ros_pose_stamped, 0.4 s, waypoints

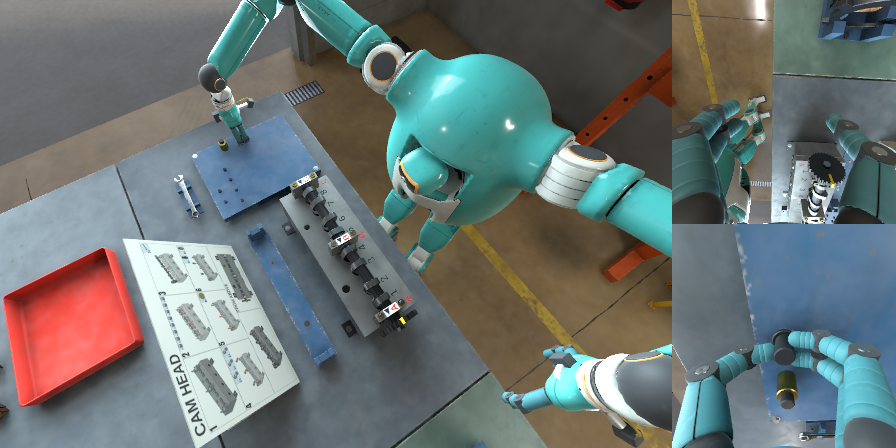R 323 -586 14, 0 1 -100, 26 97 1, 11, tips 0 -16 129, 12 12 131, -12 13 131. L 386 389 228, -1 1 -100, 97 -26 -1, 95, tips 0 57 145, 12 -56 146, -12 -55 147. Base. Camera 597 123 822, -29 -29 -91, -68 73 -1
right_pose: {position: {x: 0.3229, y: -0.5864, z: 0.0143}, orientation: {x: -0.131, y: -0.991, z: -0.004, w: 0.002}}
right_gripper: {position: 0.0109}
right_thumb: {thumb_x: 0.0000, thumb_y: -0.0155, thumb_z: 0.1286}
right_index: {index_x: 0.0115, index_y: 0.0124, index_z: 0.1311}
right_middle: {middle_x: -0.0115, middle_y: 0.0126, middle_z: 0.1311}
left_pose: {position: {x: 0.3862, y: 0.3895, z: 0.2279}, orientation: {x: -0.794, y: -0.609, z: 0.001, w: 0.005}}
left_gripper: {position: 0.0951}
left_thumb: {thumb_x: 0.0000, thumb_y: 0.0566, thumb_z: 0.1453}
left_index: {index_x: 0.0115, index_y: -0.0557, index_z: 0.1465}
left_middle: {middle_x: -0.0115, middle_y: -0.0555, middle_z: 0.1469}
base: {forward: 0.0000, left: 0.0000, turn_left: 0.000}

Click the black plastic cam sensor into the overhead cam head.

right_pose: {position: {x: 0.3224, y: -0.5865, z: 0.0364}, orientation: {x: -0.131, y: -0.991, z: -0.002, w: 0.003}}
right_gripper: {position: 0.0000}
right_thumb: {thumb_x: 0.0000, thumb_y: -0.0014, thumb_z: 0.1195}
right_index: {index_x: 0.0115, index_y: -0.0026, index_z: 0.1210}
right_middle: {middle_x: -0.0115, middle_y: -0.0035, middle_z: 0.1210}
left_pose: {position: {x: 0.3860, y: 0.3892, z: 0.2280}, orientation: {x: -0.794, y: -0.609, z: 0.001, w: 0.005}}
left_gripper: {position: 0.0954}
left_thumb: {thumb_x: 0.0000, thumb_y: 0.0569, thumb_z: 0.1453}
left_index: {index_x: 0.0115, index_y: -0.0559, index_z: 0.1462}
left_middle: {middle_x: -0.0115, middle_y: -0.0557, middle_z: 0.1469}
